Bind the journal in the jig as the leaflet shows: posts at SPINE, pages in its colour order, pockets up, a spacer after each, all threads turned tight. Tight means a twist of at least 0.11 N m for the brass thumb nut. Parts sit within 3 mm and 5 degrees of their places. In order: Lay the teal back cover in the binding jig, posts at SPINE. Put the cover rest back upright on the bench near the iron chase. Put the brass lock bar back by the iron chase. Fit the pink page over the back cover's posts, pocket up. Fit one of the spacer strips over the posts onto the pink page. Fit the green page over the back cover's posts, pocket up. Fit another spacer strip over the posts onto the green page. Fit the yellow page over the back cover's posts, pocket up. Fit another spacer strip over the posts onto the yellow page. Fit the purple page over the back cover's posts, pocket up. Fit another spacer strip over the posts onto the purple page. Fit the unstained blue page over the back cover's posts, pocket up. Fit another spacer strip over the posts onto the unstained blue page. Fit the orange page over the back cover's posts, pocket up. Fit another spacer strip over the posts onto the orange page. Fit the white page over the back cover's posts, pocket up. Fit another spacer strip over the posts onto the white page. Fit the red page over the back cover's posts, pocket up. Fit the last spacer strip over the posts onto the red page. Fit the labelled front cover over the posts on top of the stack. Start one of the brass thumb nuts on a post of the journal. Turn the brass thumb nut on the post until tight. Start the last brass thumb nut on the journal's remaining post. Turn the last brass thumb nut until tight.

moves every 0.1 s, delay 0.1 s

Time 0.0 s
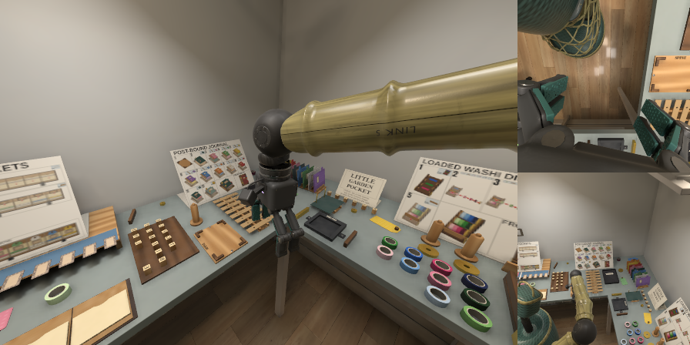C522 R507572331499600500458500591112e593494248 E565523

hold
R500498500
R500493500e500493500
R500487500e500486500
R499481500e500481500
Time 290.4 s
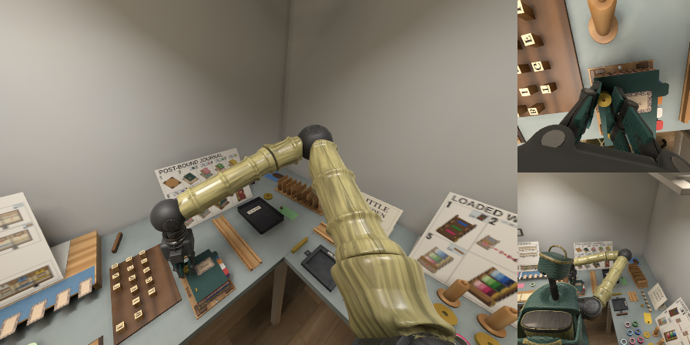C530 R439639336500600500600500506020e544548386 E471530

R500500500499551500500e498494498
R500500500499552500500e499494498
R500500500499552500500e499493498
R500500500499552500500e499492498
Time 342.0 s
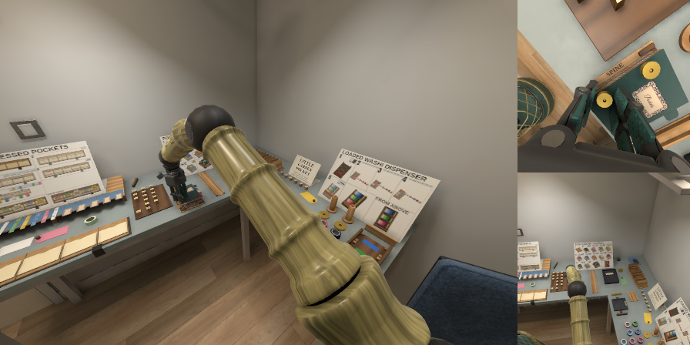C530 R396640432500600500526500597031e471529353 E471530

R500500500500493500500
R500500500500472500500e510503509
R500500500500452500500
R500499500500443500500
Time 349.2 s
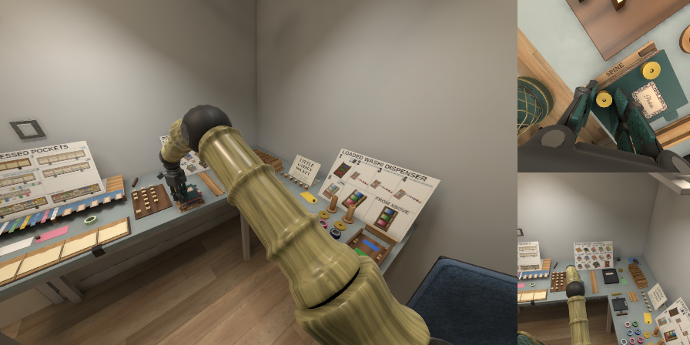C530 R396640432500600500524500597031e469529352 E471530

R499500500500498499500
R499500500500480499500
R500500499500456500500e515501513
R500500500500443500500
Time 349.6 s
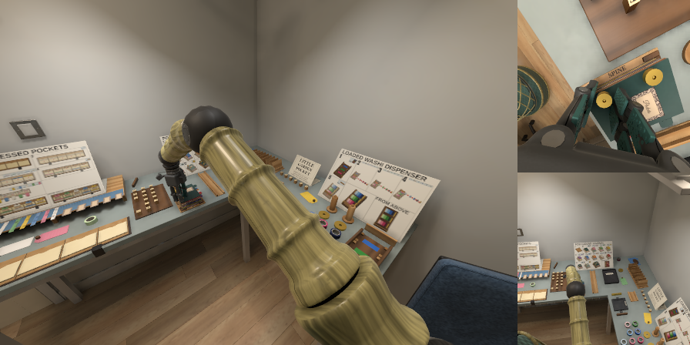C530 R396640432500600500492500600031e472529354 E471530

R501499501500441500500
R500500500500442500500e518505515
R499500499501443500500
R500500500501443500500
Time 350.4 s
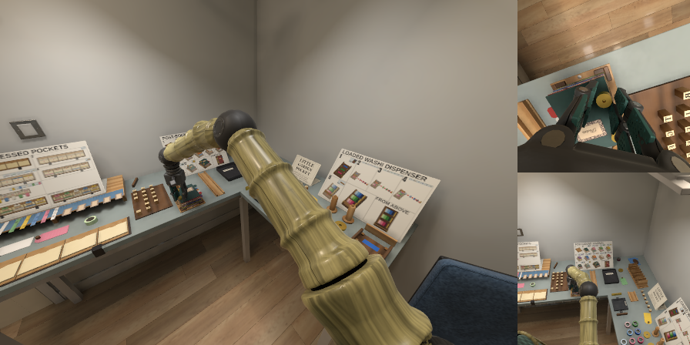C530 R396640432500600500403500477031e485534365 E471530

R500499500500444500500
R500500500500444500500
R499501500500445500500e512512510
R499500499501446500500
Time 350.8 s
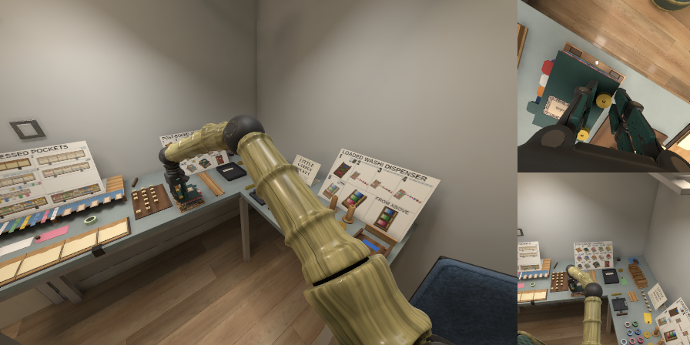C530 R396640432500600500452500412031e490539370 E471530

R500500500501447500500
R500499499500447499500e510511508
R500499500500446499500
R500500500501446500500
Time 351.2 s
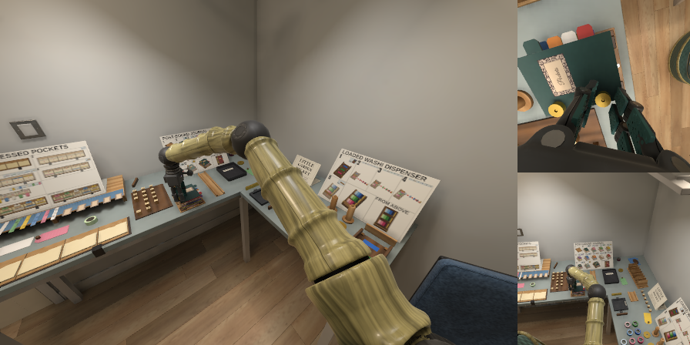C530 R396640432500600500531500405031e494544374 E471530

R500501500501447500500e509511507
R500499500500446500500
R500500500500446500500e508514508
R500500499501446500500e510515509
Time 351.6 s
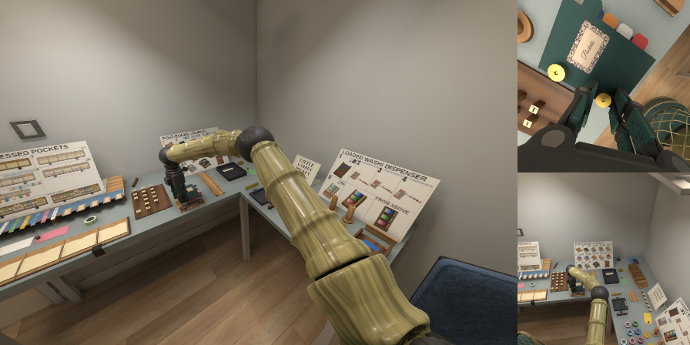C530 R396640432500600500590500457031e498548377 E471530

R500500500501457500500
R500500500500477500500
hold
hold
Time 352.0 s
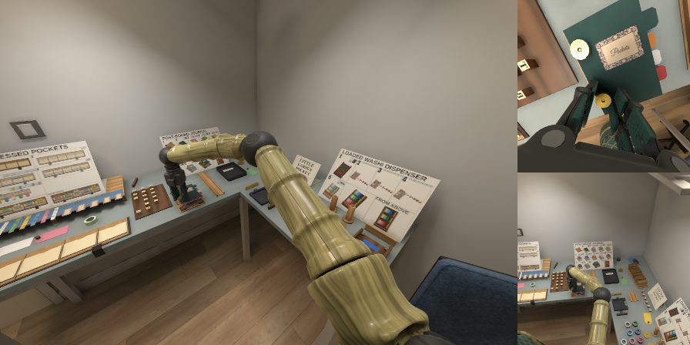C530 R396640432500600500600500495031e500551378 E471530

hold
hold
R500500499500500500485
hold
hold
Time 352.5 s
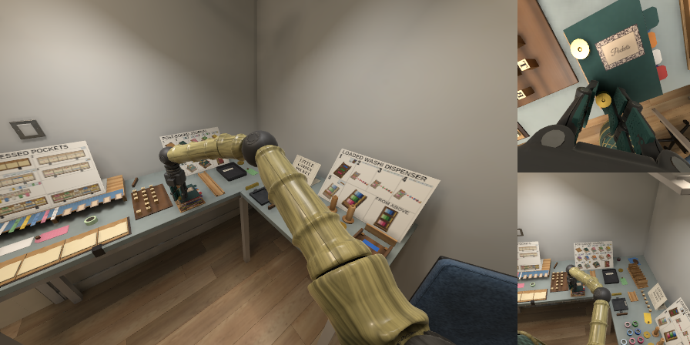C530 R396640432500600500600500495021e500551378 E471530

hold
R500499500500502499500
R500499500500520500500
R500499499500540500500e497494497
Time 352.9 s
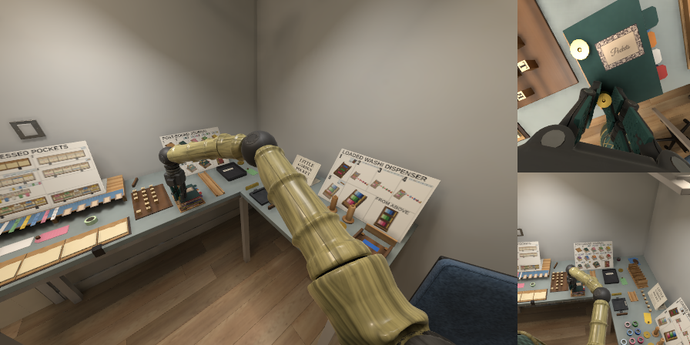C530 R396640432500600500599500483021e499550378 E471530

R500500499500550500500
R500500499499553500500
R500500499499553500500e494490494
R500500499500552500500
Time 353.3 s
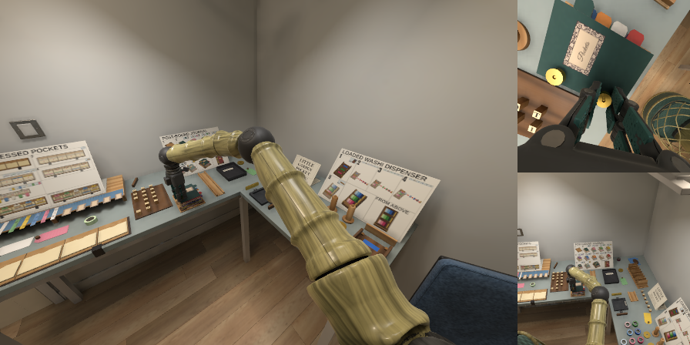C530 R396640432500600500559500419020e497547376 E471530

R500500499500552500500e494490494
R500500499500553500500
R500500499500555500500
R500500499500555500500e492491493
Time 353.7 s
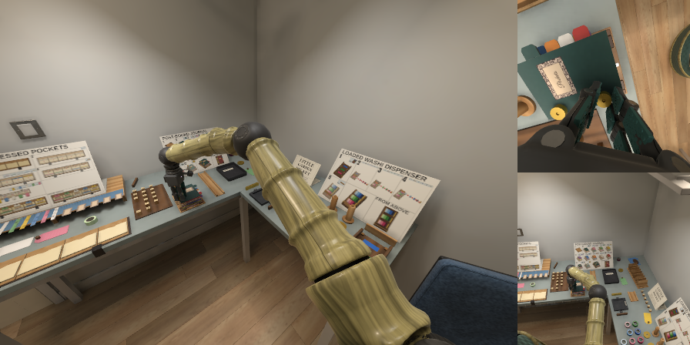C530 R396640432500600500483500401020e493542373 E471530

R500500499499555500500
R500500499499555501500
R500500499500555500500
R500500499500555500500e489490491
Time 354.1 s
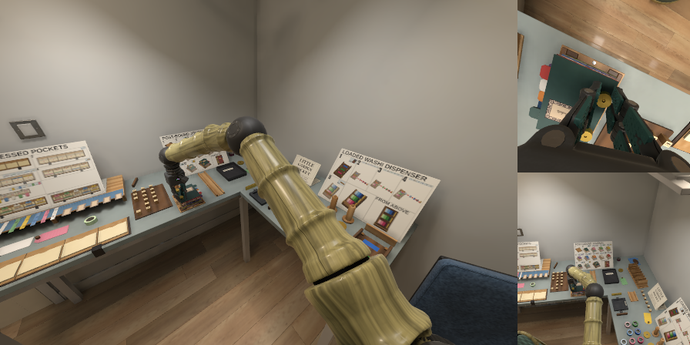C530 R396640432500600500416500446020e489538369 E471530

R500500499499555500500
R500500499499555500500
R500500499500554500500
R500500499500536500500
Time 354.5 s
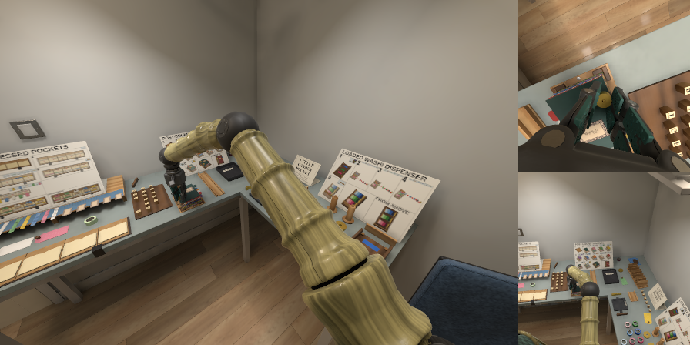C530 R396640432500600500403500524020e484534365 E471530

R500500499500515500500
hold
hold
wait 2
R500500499500519500500e498499498
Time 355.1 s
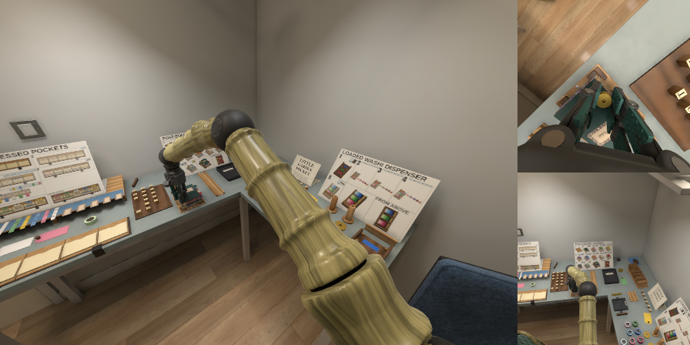C530 R396640432500600500407500537020e482533363 E471530

R500500499500538500500
R500500499499546500500
R500500499499547500500
R500500499500547500500
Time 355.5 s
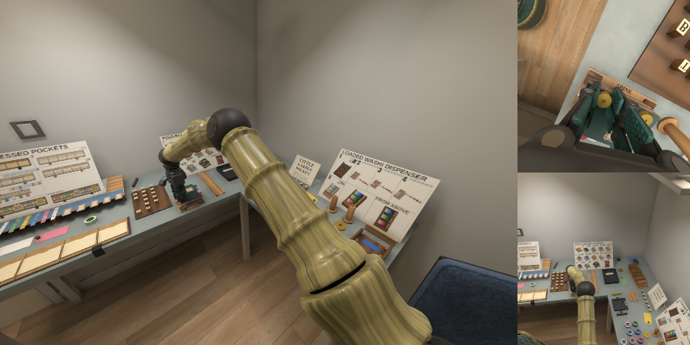C530 R396640432500600500439500579022e478531360 E471530

R501500499500544500500e489495490
R501500499500528500500
hold
hold
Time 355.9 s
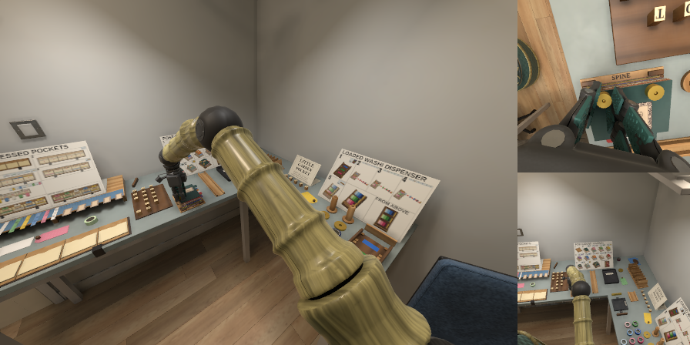C530 R396640432500600500485500599020e475530357 E471530

hold
R500500500500522500500
R500500500500540500500
R499500500500530500500
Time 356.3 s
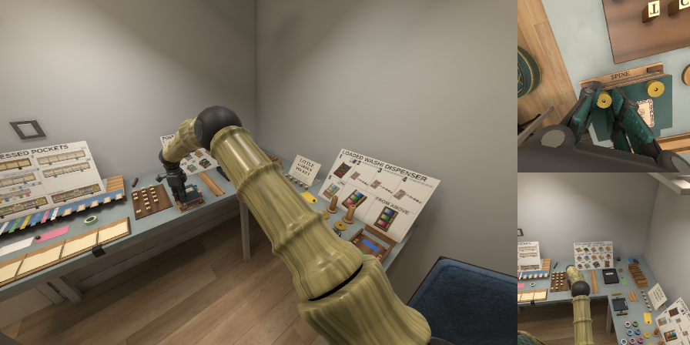C530 R396640432500600500507500600022e472530354 E471530

R499500500500511500500
hold
R501500500500500500494
R500500500500503500500
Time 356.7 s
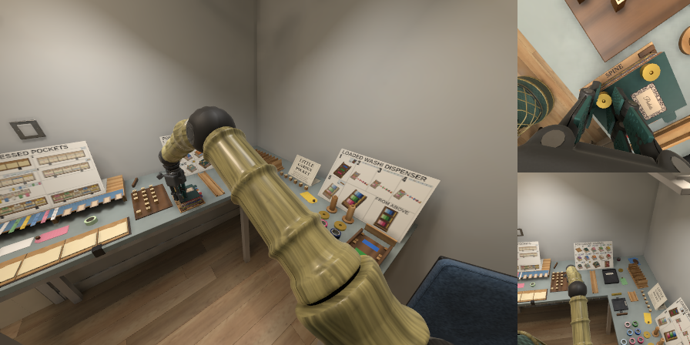C530 R396640432500600500524500597021e471530354 E471530

R500500500500517500500e497500497
R500500500500530500500
R500500500500523500500
hold
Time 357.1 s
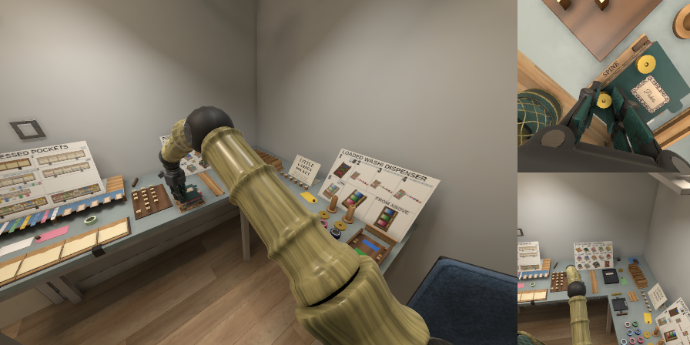C530 R396640432500600500550500586020e469530352 E471530

R500499500500502500500
hold
hold
hold
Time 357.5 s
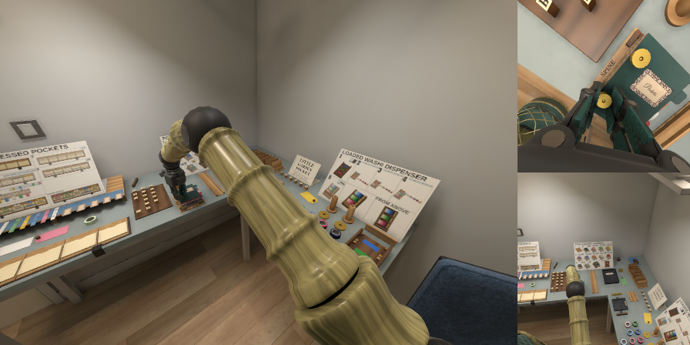C530 R396640432500600500553500585020e469530352 E471530

R500499500500500500530
hold
hold
R500500499
R500499499
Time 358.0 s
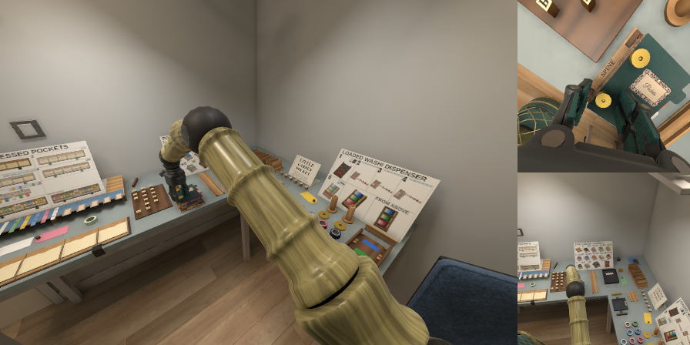C530 R396640432500600500553500585050e469530352 E471530

R500493499
R500483500
R500467500
R500454500e507479493
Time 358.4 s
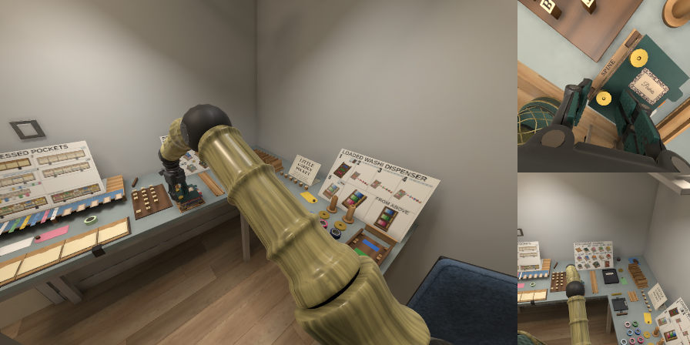C530 R396635432500600500553500585050e470526350 E471530

R500448499e508477492
R500450499e507480492
R500463500e505486494
R500478500500500499500e503493497
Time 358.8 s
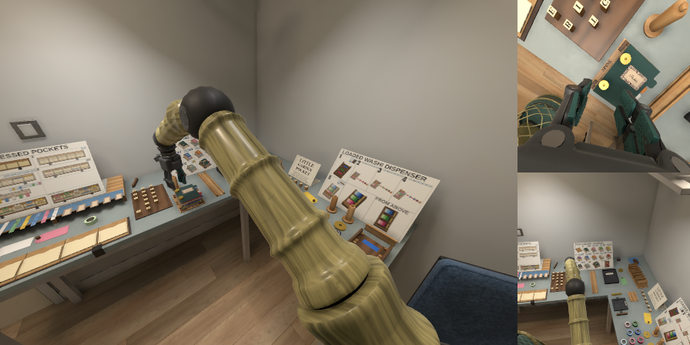C530 R396614432499600500553500585050e472517347 E471530

R500490501e501498499
hold
hold
hold
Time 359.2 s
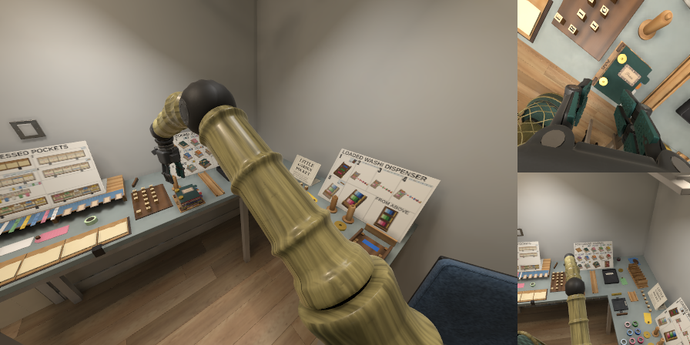C530 R396610432500600500553500585050e473516347 E471530

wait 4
R501500500
hold
hold
hold
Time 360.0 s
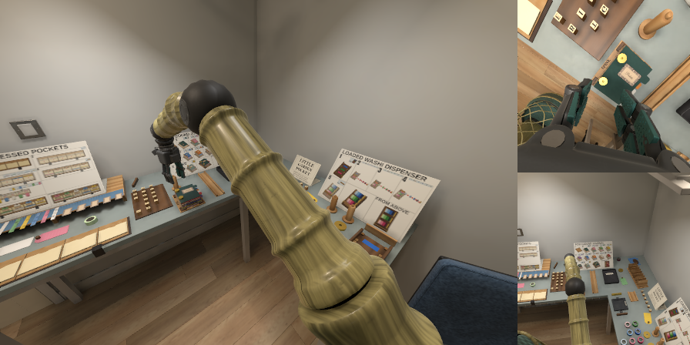C530 R396610432500600500553500585050e473516347 E471530

hold
hold
hold
hold
